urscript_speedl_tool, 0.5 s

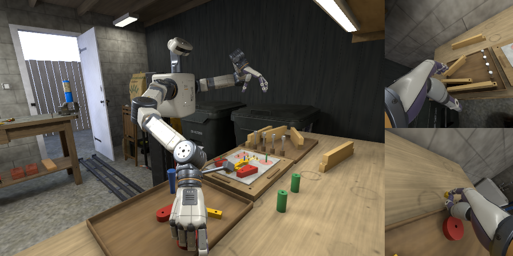R -3 373 345, -1 98 -17, -3 -17 -98, 0, tips 33 78 95, 29 110 121, 6 40 64, -10 38 59, -22 37 54. L 352 70 1112, 0 100 0, -90 0 44, 96, tips 15 12 123, 21 -106 124, 4 -106 125, -13 -107 122, -28 -104 102. Base. Camera 384, -1 24 97, 100 4 0

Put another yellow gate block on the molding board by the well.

speedl(in_tool([0.048, -0.051, -0.008, -0.01, 0.00, 0.00]), a=5) # right
rq_move(255) # right
set_thumb([0.000, 0.000, 0.000]) # right
set_index([0.000, 0.000, 0.000]) # right
set_middle([0.000, 0.000, 0.000]) # right
set_ring([0.000, 0.000, 0.000]) # right
set_little([0.000, 0.000, 0.000]) # right
speedl(in_tool([0.000, 0.000, 0.000, 0.00, 0.00, 0.00]), a=5) # left
rq_move(0) # left
set_thumb([0.000, 0.000, 0.000]) # left
set_index([0.000, 0.000, 0.000]) # left
set_middle([0.000, 0.000, 0.000]) # left
set_ring([0.000, 0.000, 0.000]) # left
set_little([0.000, 0.000, 0.000]) # left
set_base([0.000, 0.000, 0.000])
